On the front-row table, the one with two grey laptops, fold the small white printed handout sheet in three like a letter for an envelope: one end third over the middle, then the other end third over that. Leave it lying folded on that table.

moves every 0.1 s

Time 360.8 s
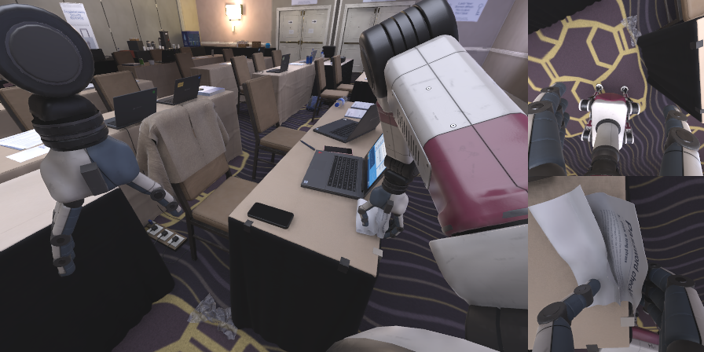C533 R588624370497600501589503454044t500468645i523529647m500529646r477529646e550504339 L447561310500600500580500560126t500576645i523426647m500426647r477426647e405497242

R504503498504500507500t500485500i500508500m500508500r500508500
R504502498504500507500t500496500i500503500m500503500r500503500
R504502498503500507500t500493500i500507500m500507500r500507500
R503502498503500506500t500499500
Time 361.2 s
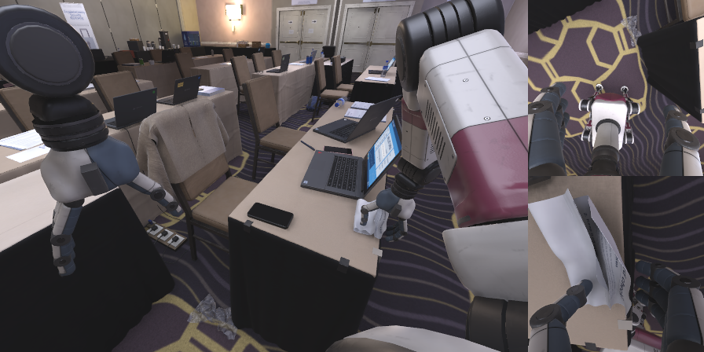C533 R589625370487599507588515455060t500458645i523535647m500535646r477535646e561503337 L447561310500600500580500560126t500576645i523426647m500426647r477426647e405497242

R503501498504500506500t500498500i500506500m500506500r500506500
R504501498504501507500t500501500
R504500498504501509500t500497500i500505500m500506500r500505500
R504498498505500510500t500499500i500502500m500502500r500502500
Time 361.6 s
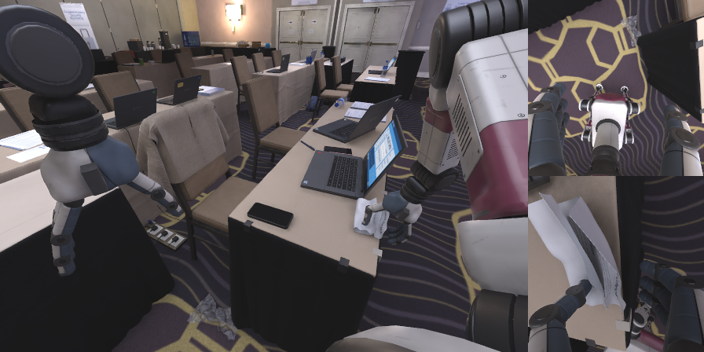C533 R590626369476596512585527455067t500457645i523541647m500541646r477541646e572502335 L447561310500600500580500560126t500576645i523426647m500426647r477426647e405497242

R505498497505500509500t500496500i500505500m500505500r500505500
R506499497504501508500t500499500i500501500m500501500r500501500
R506503498501501502500e506504500
R503506499497500495500t500502500i500498500m500498500r500498500
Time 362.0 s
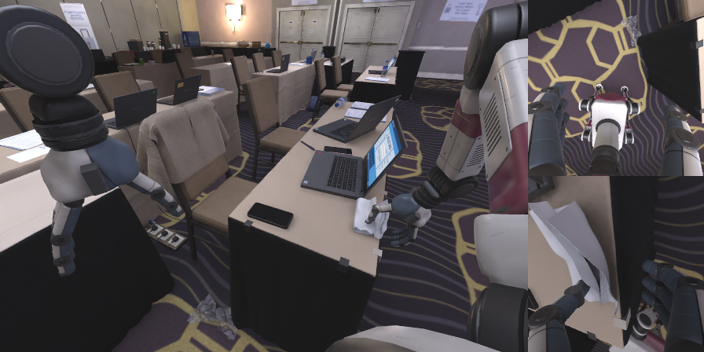C533 R592625368467593518582538456072t500455645i523544647m500544646r477544647e581503332 L447561310500600500580500560126t500576645i523426647m500426647r477426647e405497242

R501507499496500493500i500499500m500499500r500499500
R501505499498500495500t500501500
R503503498500500499500t500501500i500499500m500499500r500499500
R502501499501500502500t500505500i500497500m500497500r500497500
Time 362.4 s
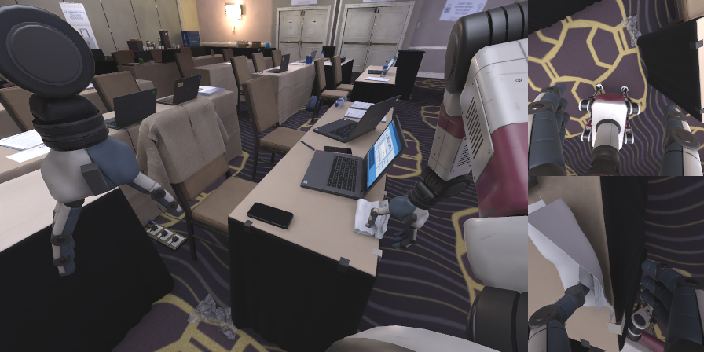C533 R593628368473595514584530455070t500456645i523543647m500543646r477543647e577504334 L447561310500600500580500560126t500576645i523426647m500426647r477426647e405497242

R503501499501500503500i500495500m500495500r500495500
R503501498502500503500i500495500m500495500r500495500
R502501498502500503500t500501500i500499500m500499500r500499500
R501500499t500504500i500499500m500499500r500499500
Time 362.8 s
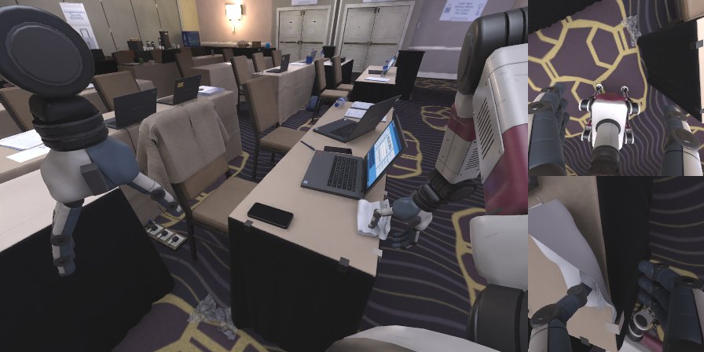C533 R594628367469594517583535456062t500459645i523538647m500539647r477538647e581504333 L447561310500600500580500560126t500576645i523426647m500426647r477426647e405497242

Rt500501500
Rt500504500i500498500m500498500r500498500
Rt500501500i500499500m500499500r500499500
Rt500503500i500499500m500499500r500499500
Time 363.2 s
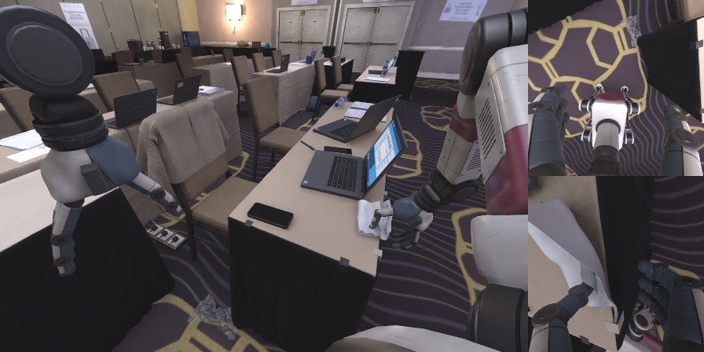C533 R594628367469593517582536456060t500461645i523538647m500538647r477538647e581504333 L447561310500600500580500560126t500576645i523426647m500426647r477426647e405497242

Rt500501500i500499500m500499500r500499500
Rt500503500
Rt500506499i500497500m500497500r500497500
Rt500501500i500499500m500499500r500499500
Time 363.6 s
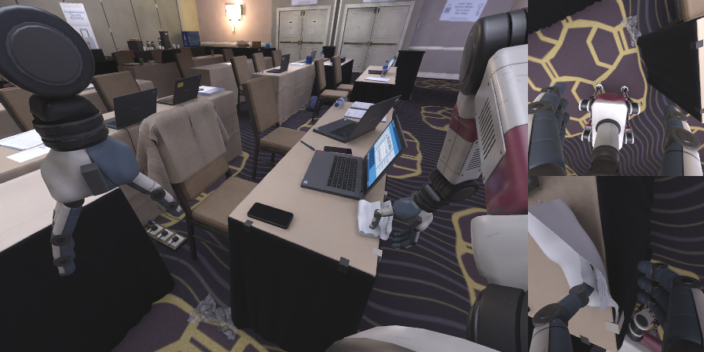C533 R594628367469593517582536456057t500463645i523537647m500537647r477537647e581504333 L447561310500600500580500560126t500576645i523426647m500426647r477426647e405497242

Rm500499500
Rt500499500
Rt500499500
hold
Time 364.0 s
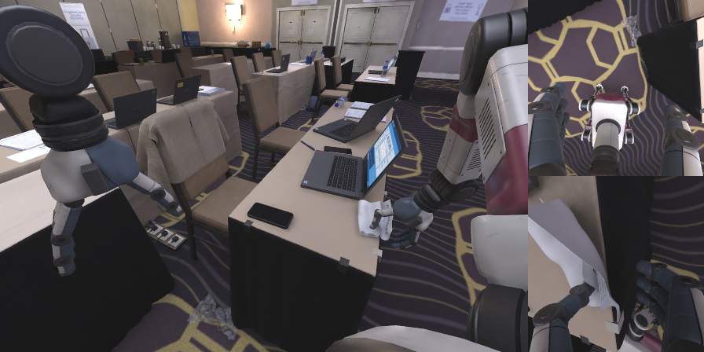C533 R594628367469593517582536456056t500463645i523536647m500536647r477536647e581504333 L447561310500600500580500560126t500576645i523426647m500426647r477426647e405497242

hold
R499500501500501500500t500502500i500498500m500498500r500498500
R498500501500502501500t500504500
R497500501t500503500i500497500m500497500r500497500
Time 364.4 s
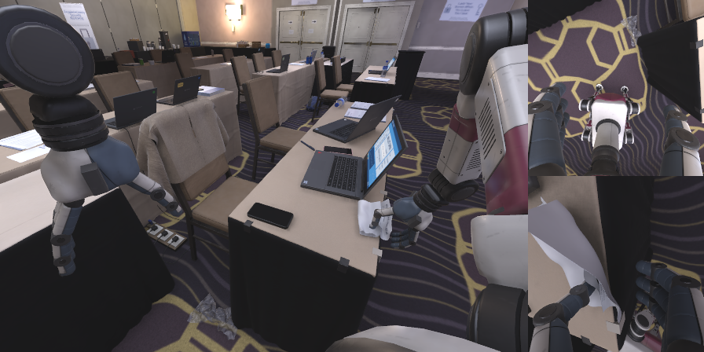C533 R594628367469593517582536455055t500463645i523535647m500535647r477535647e581504333 L447561310500600500580500560126t500576645i523426647m500426647r477426647e405497242

R498500500501502501500t500503500i500498500m500498500r500498500e498500501
R498500501501502501500t500506499i500496500m500496500r500496500
R498500501501502501500t500505500i500495500m500495500r500495500
R498500501501502501500t500505500i500495500m500495500r500495500
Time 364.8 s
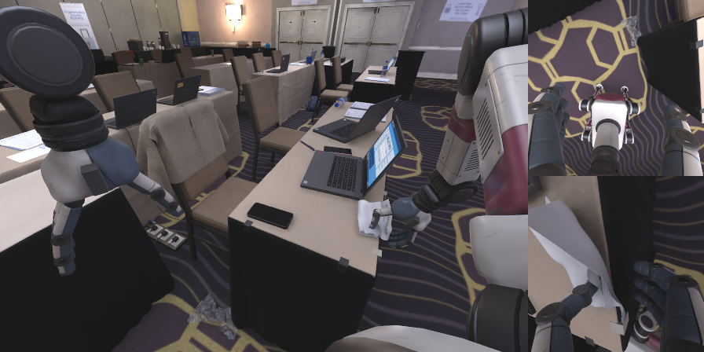C533 R593628368467593519580538453046t500468645i523531647m500532647r477531647e581504333 L447561310500600500580500560126t500576645i523426647m500426647r477426647e405497242

R498499500501502501500t500502500i500499500m500499500r500499500e496499501
R498499501500502502500t500506499i500497499m500497499r500497499
R498500501t500505500i500495500m500495500r500495500
R498500501501501501500
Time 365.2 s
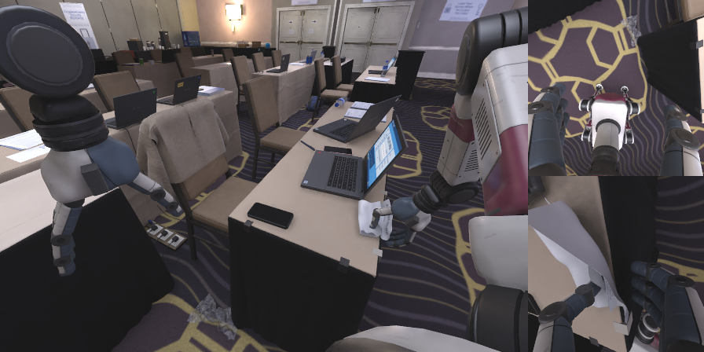C533 R592627368466592521578540451038t500472644i523528646m500528646r477528646e580504333 L447561310500600500580500560126t500576645i523426647m500426647r477426647e405497242

R498499501t500504500i500495500m500496500r500496500
R498499501501501501500t500504500i500495500m500495500r500495500
R498500501501501501500i500498500m500499500r500498500e497501502
R498500501501501502500i500497500m500497500r500497500
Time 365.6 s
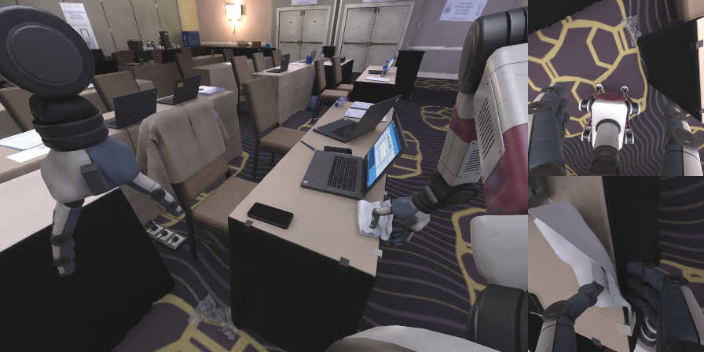C533 R591627369465591523577542451030t500476645i523522647m500523646r477522646e580504333 L447561310500600500580500560126t500576645i523426647m500426647r477426647e405497242

R498499501i500499500m500499500r500499500
R499500500500501501500t500504499i500497499m500497499r500497499
R499500501499501499500t500505499i500497499
R498498501496500494500r500496499
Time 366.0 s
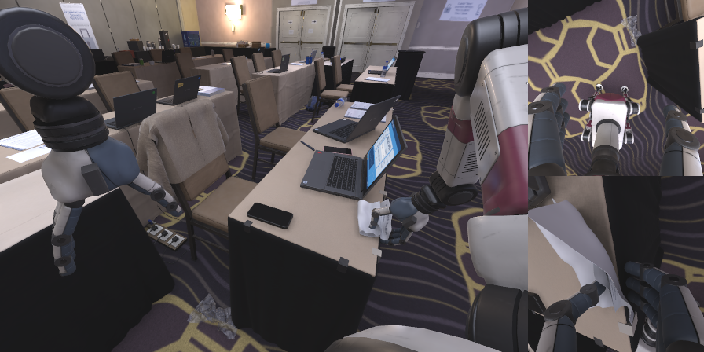C533 R590627369465591523576542450025t500479644i523520646m500521646r477523647e580504334 L447562310500600500580500560126t500576645i523426647m500426647r477426647e405497242

R497496502493500488500m500498500
R497495502491500485500t500503499i500499500
R497496502490500485500t500503499i500498500m500497500r500495499
R497496502489501485500t500504499i500498500m500497500r500495499
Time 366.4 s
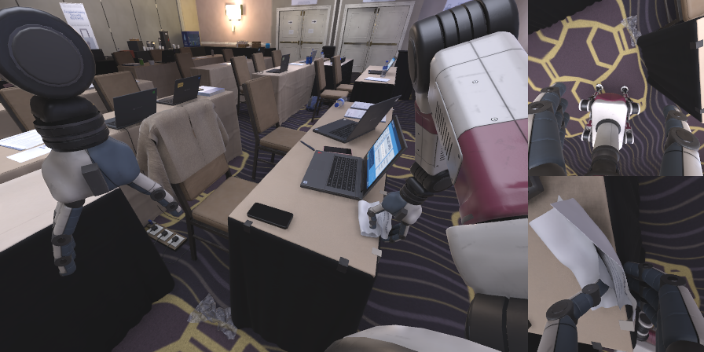C533 R590626369482598512582521447021t500482643i523518646m500520646r477522647e561504338 L447561310500600500580500560126t500576645i523426647m500426647r477426647e405497242

R497497502489501484500t500504499i500497500m500496499r500494499
R496497502490500484500t500502500i500498500r500495499
R497498502490500485500m500498500
R498498502490501485500t500502500i500499500m500498500r500497500
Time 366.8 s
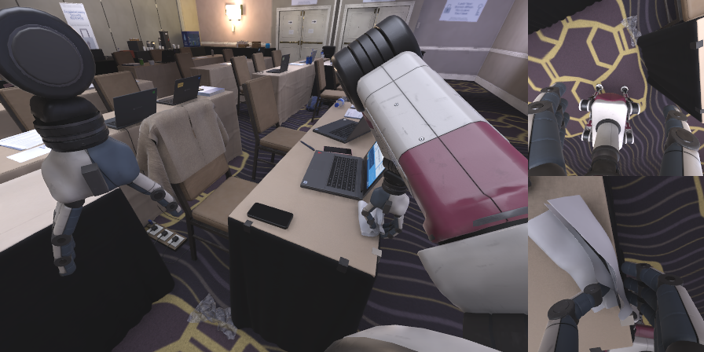C533 R589624370505600497583494445017t500484643i523516646m500518646r477517646e538511341 L447561310500600500580500560126t500576645i523426647m500426647r477426647e405497242

R498499501490501486500t500503500i500498500m500497500
R498500501494500491500t500504499m500496499r500497500
Rt500505499i500497500m500495499
R501501499499500499500t500505499r500497499
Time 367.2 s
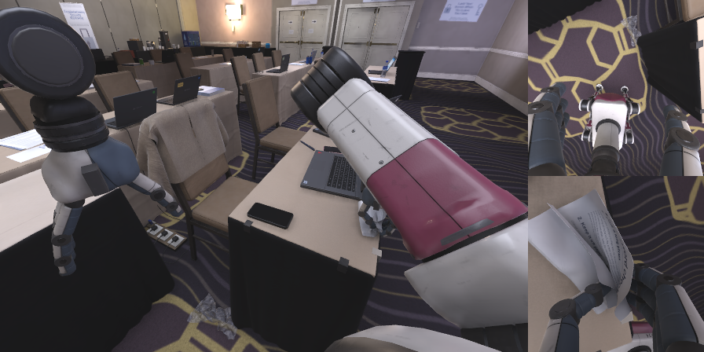C533 R589624370518598488581478445015t500485643i523514646m500518646r477516646e526519341 L447562310500600500580500560126t500576645i523426647m500426647r477426647e405497242

Rm500495499r500497499
Ri500498499r500497499
hold
Rt500501500r500498500
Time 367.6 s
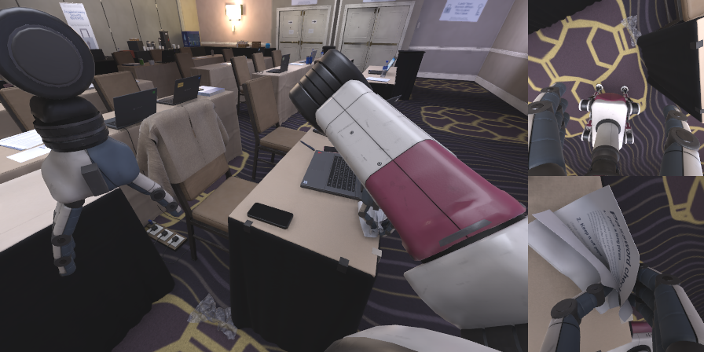C533 R588624370519597487581478446011t500488643i523513646m500515646r477514646e526519341 L447562310500600500580500560126t500576645i523426647m500426647r477426647e405497242

Ri500499500m500498499
Rt500499501i500500501r500499501
Rm500499500
Rt500498501
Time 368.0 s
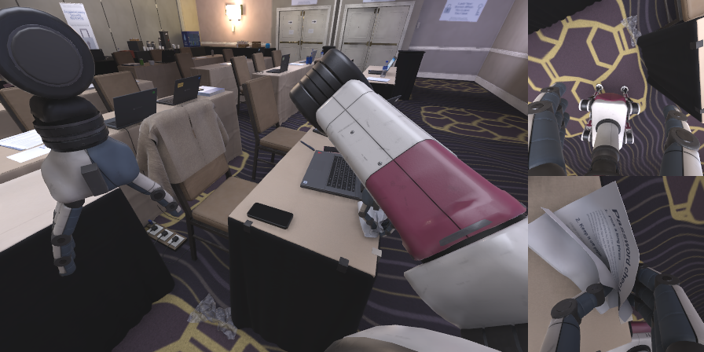C533 R589624370518597488581478446011t500487643i523513646m500515646r477514647e526519341 L447561310500600500580500560126t500576645i523426647m500426647r477426647e405497242

hold
Rt500498501
R500500500499500498500
R499500501495499493500
R498500502492498488500t500498501r500500499
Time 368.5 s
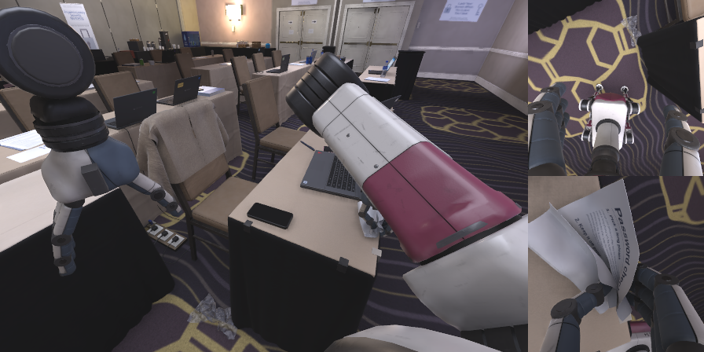C533 R589624370522596485580473447012t500486644i523513647m500515647r477514647e523522341 L447561310500600500580500560126t500576645i523426647m500426647r477426647e405497242

R496500503491497485500
R496500503490497485500
R496500503490497485500
R497500502491496484500i500501500
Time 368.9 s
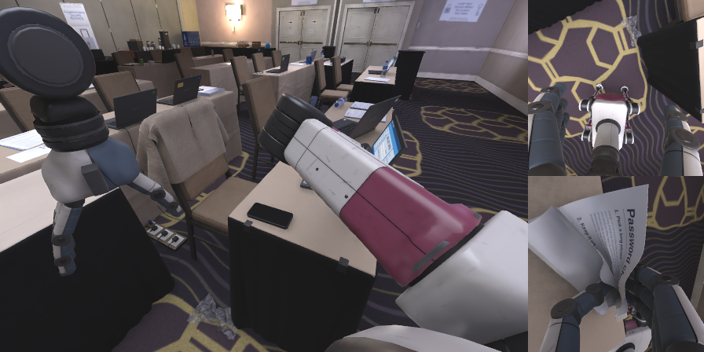C533 R588623371543587474574450455012t500486644i523513647m500515647r477514646e511535338 L447561310500600500580500560126t500576645i523426647m500426647r477426647e405497242

R497500502491495484500t500498501m500501500r500501500
R497500502492496486500t500496501i500503500m500502500r500502501
R498500501i500503500r500503501
R499500500499499497500t500496501m500502500
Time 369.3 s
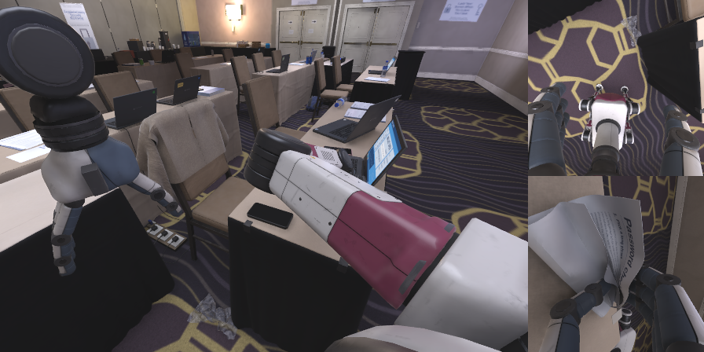C533 R587623371559574468566433465014t500484644i523516647m500516647r477515647e505546335 L447561310500600500580500560126t500576645i523426647m500426647r477426647e405497242

hold
R500500500500500500500t500496501
hold
hold
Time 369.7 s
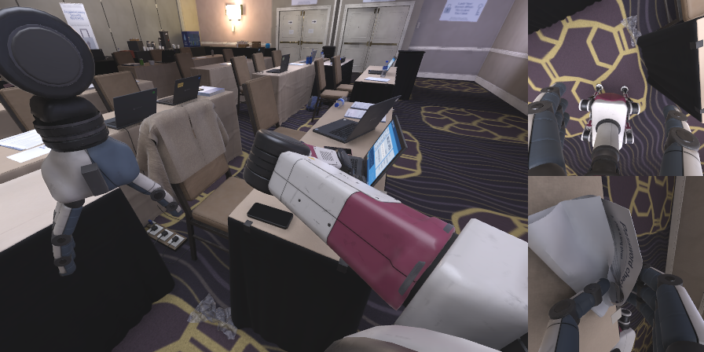C533 R587622371559574468565433465017t500483645i523517647m500517647r477517647e505546335 L447561310500600500580500560126t500576645i523426647m500426647r477426647e405497242

R501501499503501506500t500496501
R503501499506501512500
R505501498508501516500t500495501
R505501498509502517500t500493501i500502500m500502500r500502500
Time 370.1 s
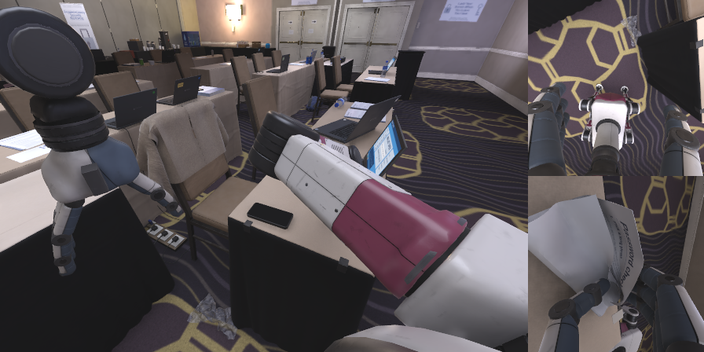C533 R588623371548584473573445459018t500482645i523517647m500517647r477517647e509538337 L447561310500600500580500560126t500576645i523426647m500426647r477426647e405497242

R505502497510501517500t500492501
R505502497510500516500t500492501i500502500m500502500r500502500
R505502497509500516500t500489501i500503500m500503500r500503500
R505503497509500516500e544463505
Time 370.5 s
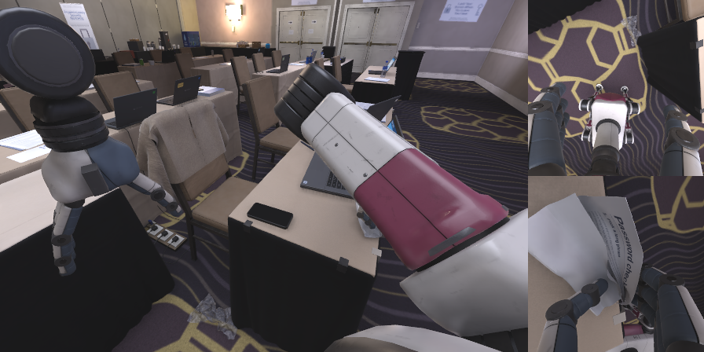C533 R590623370526595486583470453023t500479644i523519647m500520647r477519647e522522340 L447562310500600500580500560126t500576645i523426647m500426647r477426647e405497242

R505503497508500515500t500487501i500505500m500505500r500505500
R505503498507500513500i500503500m500503500r500503500
R504502498506500512500t500486501i500505500m500505500r500505500
R503502498506500511500
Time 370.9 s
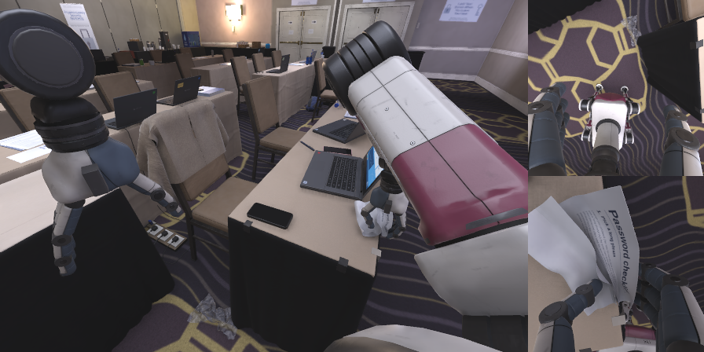C533 R591624369506600496587493451036t500470644i523524647m500524647r477524647e540510341 L447562310500600500580500560126t500576645i523426647m500426647r477426647e405497242

R504501498506500510500t500489501i500505500m500505500r500505500
R504499498506500509500t500491500i500505500m500505500r500505500
R503498498505499509500t500499500i500505500m500505500r500505500
R503498499504500508500t500502500i500506500m500506500r500506500
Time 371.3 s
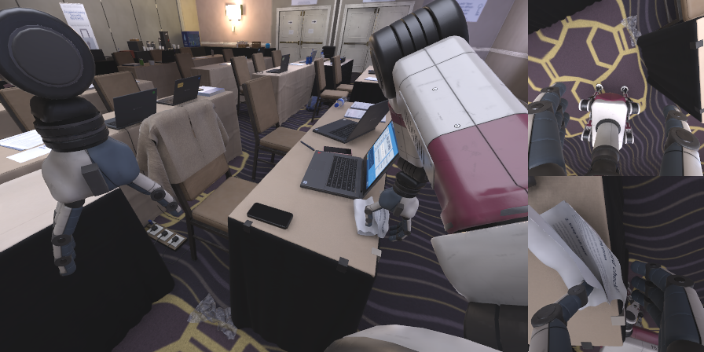C533 R592624369494600504587507451051t500460645i523529647m500529647r477529647e554504339 L447562310500600500580500560126t500576645i523426647m500426647r477426647e405497242

R502498499504500507500t500504500
R502497499504500507500t500501500i500505500m500505500r500505500
R501497499504500507500
R500498500504500507500i500503500m500503500r500503500
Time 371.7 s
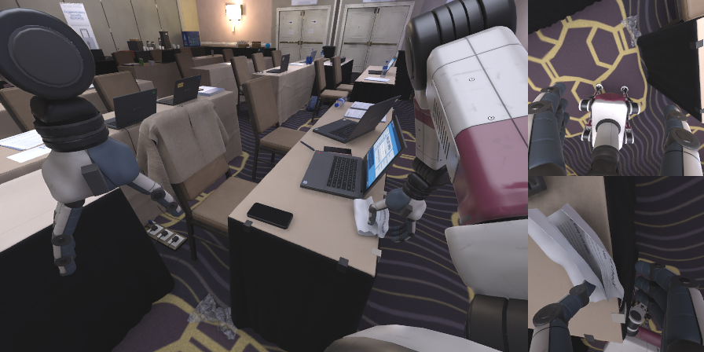C533 R592623368483598510586520452054t500462645i523534647m500534647r477534647e564502337 L447562310500600500580500560126t500576645i523426647m500426647r477426647e405497242

R499498500503500506500t500497500i500504500m500504500r500504500
R500497500503500505500t500498500i500503500m500502500r500503500
R500497500502500504500t500495500i500505500m500505500r500505500
R499498501502500503500t500498500i500502500m500502500r500502500
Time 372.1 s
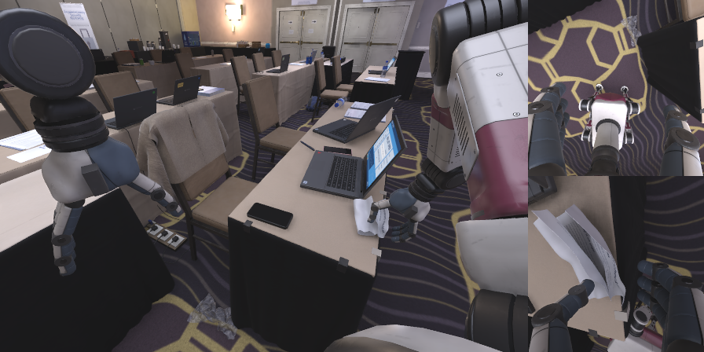C533 R592622368474596514583530453060t500460645i523538647m500538647r477538647e570500335 L447562310500600500580500560126t500576645i523426647m500426647r477426647e405497242

R498499501501500502500t500495500i500505500m500506500r500505500
R498500501t500498500i500502500m500502500r500502500
R498500501t500494500i500506500m500506500r500506500
R498500501t500497500i500502500m500502500r500502500
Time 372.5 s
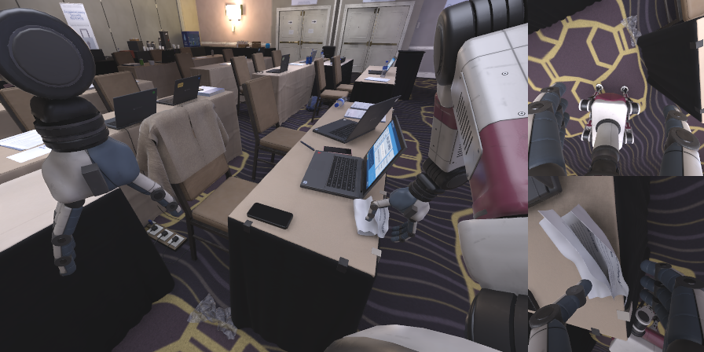C533 R591621369472595515583532454068t500457645i523542647m500542647r477542647e570500334 L447562310500600500580500560126t500576645i523426647m500426647r477426647e405497242

R498501501t500493500i500506500m500506500r500506500
R498501501
hold
R499500501
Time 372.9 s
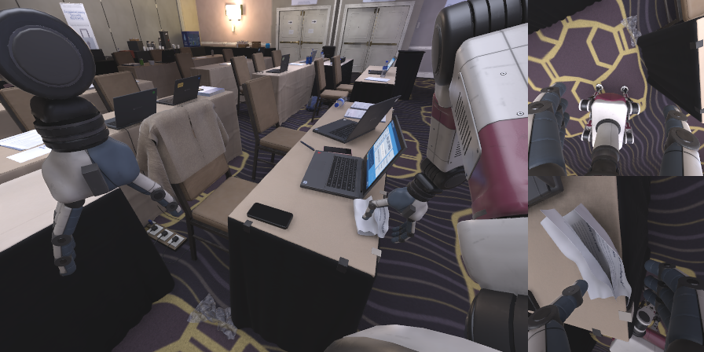C533 R590622369472595515583532454079t500451645i523547647m500547647r477547647e570500335 L447562310500600500580500560126t500576645i523426647m500426647r477426647e405497242

hold
hold
hold
R496498505499499498500t500498500i500502500m500502500r500502500
